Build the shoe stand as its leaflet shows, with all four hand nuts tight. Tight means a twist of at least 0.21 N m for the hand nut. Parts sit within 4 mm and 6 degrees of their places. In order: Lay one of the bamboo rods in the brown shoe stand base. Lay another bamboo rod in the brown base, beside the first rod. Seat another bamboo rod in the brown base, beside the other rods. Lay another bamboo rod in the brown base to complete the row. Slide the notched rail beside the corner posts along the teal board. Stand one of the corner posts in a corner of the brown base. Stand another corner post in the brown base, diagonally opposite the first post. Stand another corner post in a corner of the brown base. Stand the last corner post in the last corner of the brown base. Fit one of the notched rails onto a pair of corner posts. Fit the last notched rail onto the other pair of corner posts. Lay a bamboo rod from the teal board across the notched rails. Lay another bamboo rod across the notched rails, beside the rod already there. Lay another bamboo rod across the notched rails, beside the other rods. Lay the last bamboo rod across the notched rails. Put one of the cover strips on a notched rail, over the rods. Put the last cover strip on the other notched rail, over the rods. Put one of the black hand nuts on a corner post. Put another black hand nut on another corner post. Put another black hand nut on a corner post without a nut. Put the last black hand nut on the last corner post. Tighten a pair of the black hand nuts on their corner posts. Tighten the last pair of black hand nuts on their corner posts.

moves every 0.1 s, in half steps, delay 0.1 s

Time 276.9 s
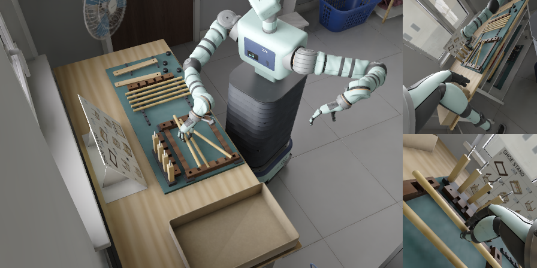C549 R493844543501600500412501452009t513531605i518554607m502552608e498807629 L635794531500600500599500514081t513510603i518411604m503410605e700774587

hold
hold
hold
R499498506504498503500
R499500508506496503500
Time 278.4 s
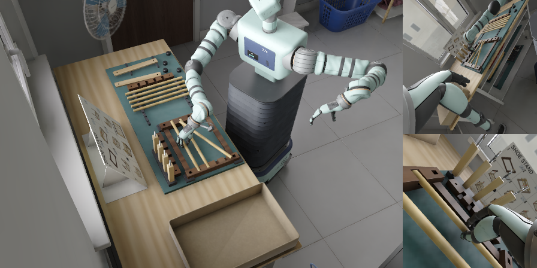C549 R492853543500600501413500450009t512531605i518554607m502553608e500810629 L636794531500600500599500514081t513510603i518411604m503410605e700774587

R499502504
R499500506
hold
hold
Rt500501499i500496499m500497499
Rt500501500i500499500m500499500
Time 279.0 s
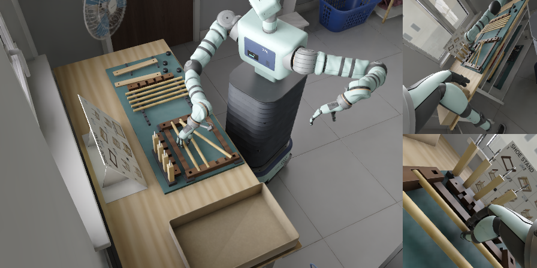C549 R492853543501600499414500450009t512531605i518554607m502553608e499811630 L636794531500600500599500514081t513510603i518411604m503410605e700774587

R499496504t500499500i500501500m500501500
R502492502i500502500m500502500
R502476502t500499500i500502500m500503500
R509460505500496500500t500498500i500503500m500503500
R536452517500484500500t500494499i500505499m500504499e483492508
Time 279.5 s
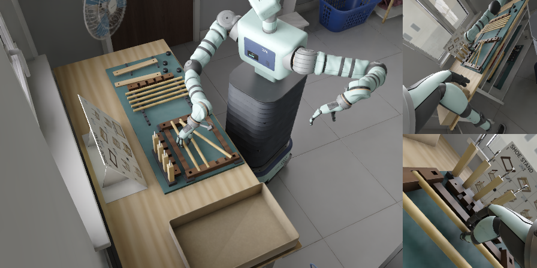C549 R492852543501600499414500450013t512529605i518555607m502555608e499810630 L636794531500600500599500514081t513510603i518411604m503410605e700774587

R565450525500474500500t500492499m501504498e482498514
R583454531502466500500t500494499i500501499m501502498e488504513
R588466532502464500500i500498499m501500498e495508509
R567494525502472500500
R540516516502484500500m500499499
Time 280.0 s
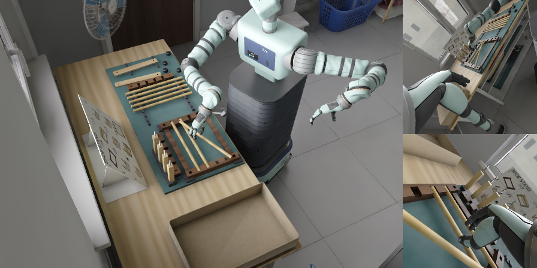C549 R509840549500600499428499430024t512522604i518559606m503558606e495811633 L636794531500600500599500514081t513510603i518411604m503410605e700774587

R519516509m500499500
R505504505500498498500
hold
hold
R500510502
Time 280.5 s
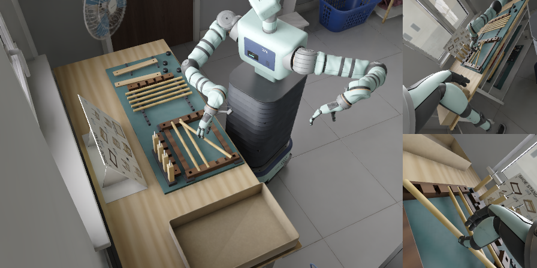C549 R514843551500600500434500425023t512522604i518557605m503557605e495813634 L636794531500600500599500514081t513510603i518411604m503410605e700774587

R500526502
R502530502500498500500
R501524504
R499512504
hold
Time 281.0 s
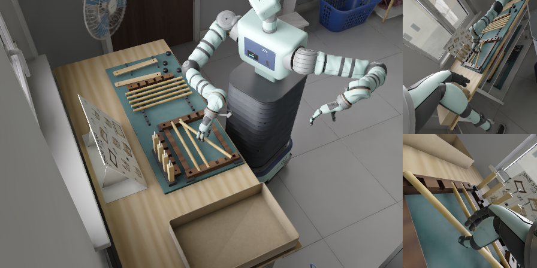C549 R514850551500600500434500425023t512522604i518557605m503557605e496816635 L636794531500600500599500514081t513510603i518411604m503410605e700774587

hold
hold
Rt499504501i501497501m500496501
hold
Rt500505500i500497500
Rt501507500i500497500m500496500
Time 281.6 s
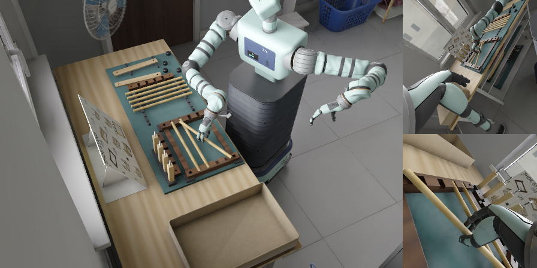C549 R514850551500600500434500425017t511524605i519555606m503554606e496816635 L636794531500600500599500514081t513510603i518411604m503410605e700774587

Rt501508499i499497500m500496500
Ri500497500m500495499
Rt501509498i500497500m500495499
Rt501511498i500497500m500495499
Rt501511497i500497500
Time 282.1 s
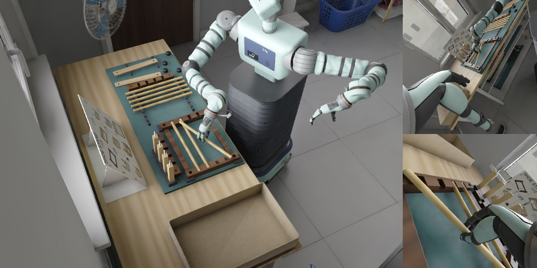C549 R514850551500600500434500425010t512529605i519552606m503552607e496816635 L636794531500600500599500514081t513510603i518411604m503410605e700774587

Rt501511497
Ri499496500
hold
R500494502500502500500
R497476504500508500500
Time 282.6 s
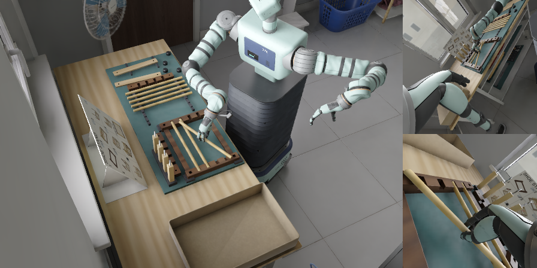C549 R514850551500600500434500425009t512531605i518553608m503553608e496816635 L636794531500600500599500514081t513510603i518411604m503410605e700774587

R497460506500518500500
R494464511500536500500
R490480515502548502500
R490502511502540502500
R495522507500526502500
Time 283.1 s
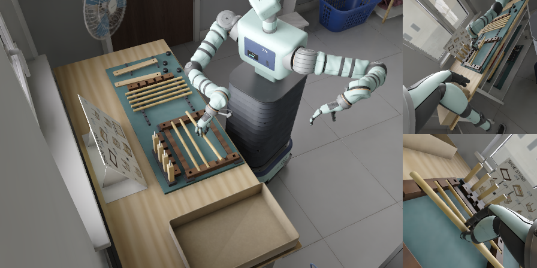C549 R512844553500600501414500448009t512531605i518554608m503552608e501815631 L636794531500600500599500514081t513510603i518411604m503410605e700774587

R497518506e506502497
R499504504500504500500
hold
hold
hold
R499498506500496500500
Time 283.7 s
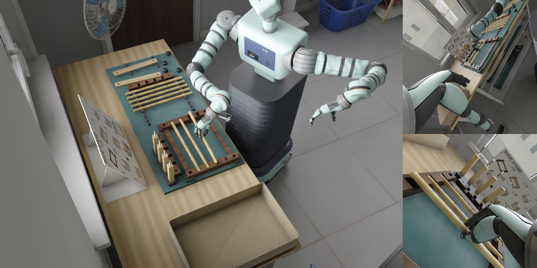C549 R512847553500600501412500453009t512531605i518554608m503552608e501816631 L636794531500600500599500514081t513510603i518411604m503410605e700774587

R499500508500492500500
R499504506
R499510504
R500514502
R502514502
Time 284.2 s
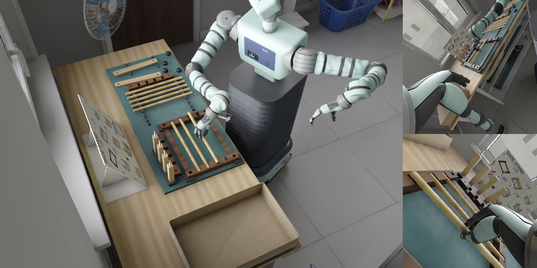C549 R512849554500600501413500450009t512531605i518554608m503552608e500817632 L636794531500600500599500514081t513510603i518411604m503410605e700774587

R504508499
R503502496
R502500498498500500500
R502504500496500497500
R500506502494500497500
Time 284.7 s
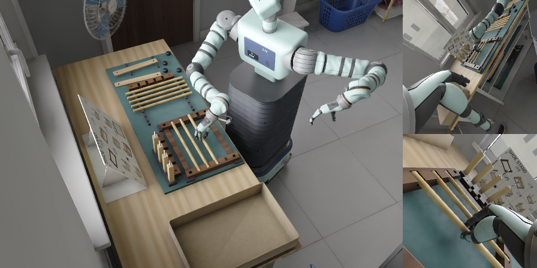C549 R512852553500600500413500450009t512531605i518554608m503552608e501818632 L636794531500600500599500514081t513510603i518411604m503410605e700774587

R499504504494500497500
R499502504
R499500504
R499500504498500500500
hold
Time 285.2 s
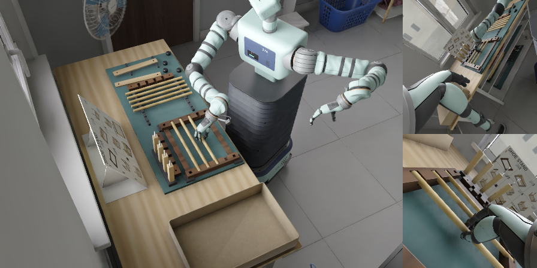C549 R512853553501600497413500450009t512531605i518554608m503552608e500819634 L636794531500600500599500514081t513510603i518411604m503410605e700774587

hold
R499498504t500501500i500498500m500497499
Rt499500500i499500500m500499500
R500496502t500499500i500501500m500501500
R500492502t500499500i500502500m500502500
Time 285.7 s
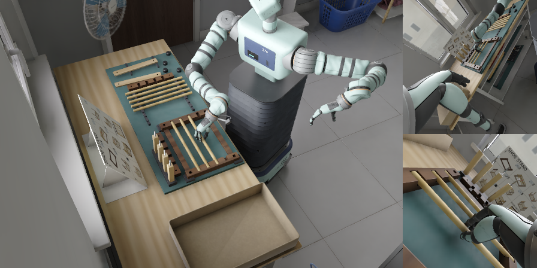C549 R512853553501600497413500450011t512529606i517553608m503552608e500819634 L636794531500600500599500514081t513510603i518411604m503410605e700774587

R499478504500498500500t500499500i500504500m500503500
R494464511500494500500t500498499i500507500m500504499
R475464535500480500500t500493499i500512498m500506499
R454472558500464502500t501492499i500508497m501503498
R441482575500452502500t501495499i500502497e413492593
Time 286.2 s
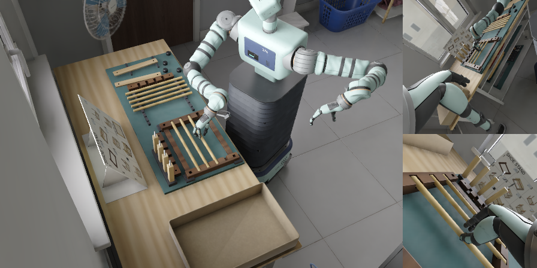C549 R510848556501600497417500444018t512526605i517557608m503557607e496818637 L636794531499600500599501514081t513510603i518411604m503410605e700774587

R434488584502446502500i500497499m501499499e415488610
R432492586502444500500i500497500
R434494584502442500500
R434494586502442500500i500498499m500499499
R432496586502444500500
